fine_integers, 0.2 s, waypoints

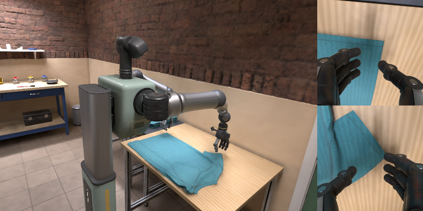R 675 -191 71, -1 0 -100, 100 0 -1, 50, tips 0 -34 145, 23 33 147, 0 33 147, -23 33 146. L 594 282 73, 1 0 -100, 100 1 1, 31, tips 0 23 144, 23 -25 146, 0 -25 146, -23 -25 146. Base. Camera -406 -860 737, 59 75 -30, 79 -61 4
67473,-19095,7142,-22236,-22173,102,4966,0,-3440,14466,2303,3330,14663,0,3296,14683,-2303,3343,14646,59436,28218,7303,22104,22294,83,3104,0,2348,14388,2303,-2542,14607,0,-2526,14591,-2303,-2534,14605,0,0,0

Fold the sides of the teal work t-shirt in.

67468,-19138,7214,-22254,-22184,51,4992,0,-3489,14473,2303,3317,14670,0,3283,14690,-2303,3330,14653,59388,28185,7366,22095,22290,106,3633,0,2798,14506,2303,-2623,14686,0,-2623,14670,-2303,-2615,14684,-1,-2,1
